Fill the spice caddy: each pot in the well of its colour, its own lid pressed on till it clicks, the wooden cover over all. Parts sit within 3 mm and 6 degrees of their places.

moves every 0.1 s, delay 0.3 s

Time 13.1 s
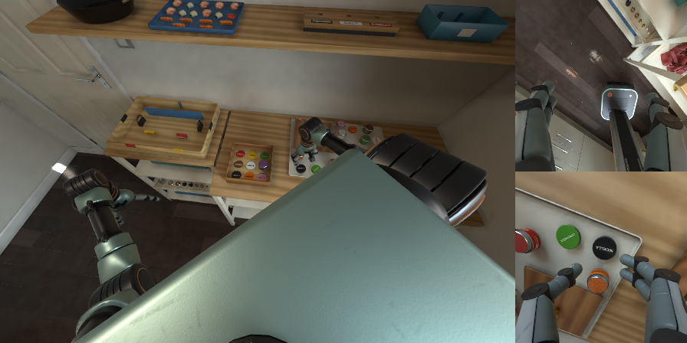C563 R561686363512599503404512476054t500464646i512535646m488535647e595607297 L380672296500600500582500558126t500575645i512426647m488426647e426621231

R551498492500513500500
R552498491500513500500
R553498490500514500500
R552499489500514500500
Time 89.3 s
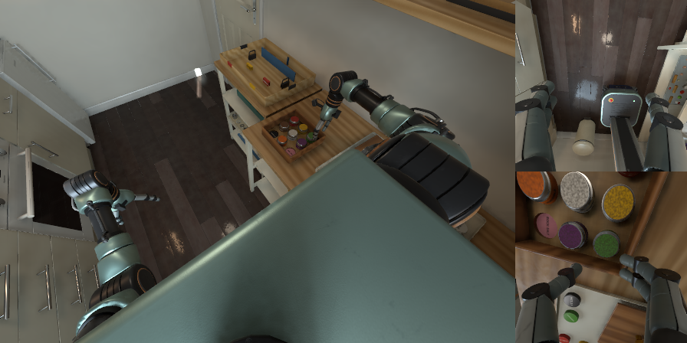C563 R572657385492599490562512577054t500464646i512535646m488535646e600586315 L380672296500600500582500558126t500575645i512426647m488426647e426621231

B494498483
B490497471
B487496460
B483495449
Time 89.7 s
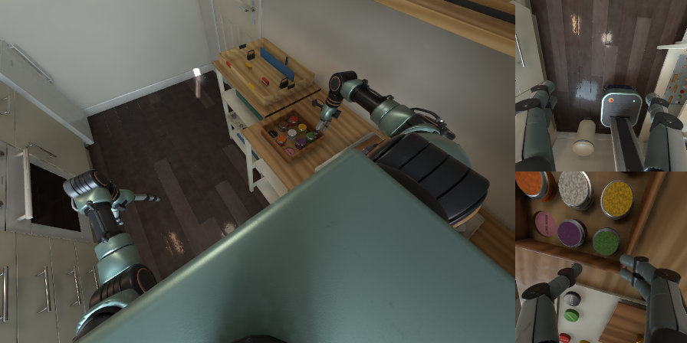C563 R572657385493599490562512577054t500464646i512535646m488535646e600586316 L380672295500600500582500558126t500575645i512426647m488426647e426621230

B480494440
B477494432
B476494428
B474493424
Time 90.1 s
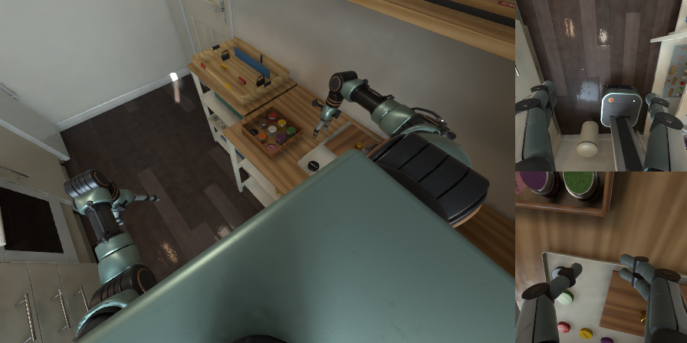C563 R572657384493599490563512577054t500464646i512535646m488535646e597586317 L380672295500600500582500558126t500575645i512426647m488426647e425621229

B474493424
B474493422
B475494425
B477494430
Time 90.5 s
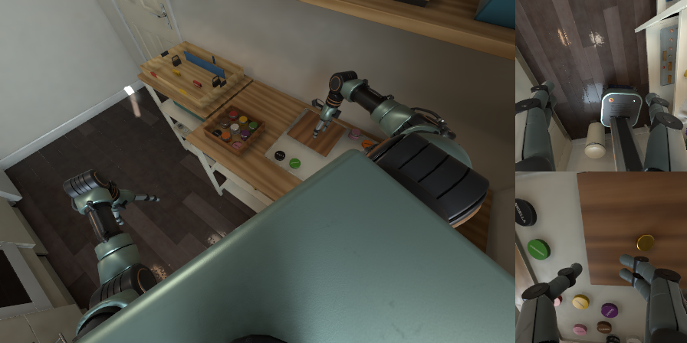C563 R572657384492599490563512577054t500464646i512535646m488535646e596586318 L380672295500600500582500558126t500575645i512426647m488426647e424621229

B479494436
B482495444
B484496453
B488496464
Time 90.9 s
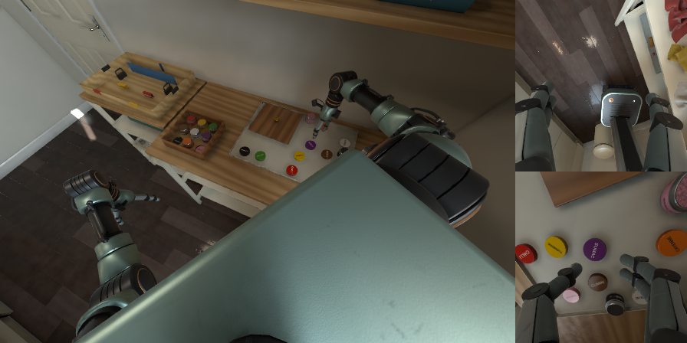C563 R571657385492599490562512577054t500464646i512535646m488535646e596586318 L380671295500600500582500558126t500575645i512426647m488426647e424621229

B493497477
B497499489
hold
hold
